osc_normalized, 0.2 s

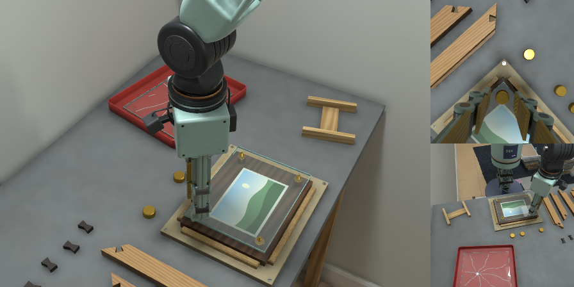R 784 -41 84, 0 0 -100, 64 -77 0, 44. Camera 456 507 808, 35 -65 -68, -87 -49 2

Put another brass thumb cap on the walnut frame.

[0.025, 0.006, 0.052, 0.006, 0.002, 0.445, 0.50]
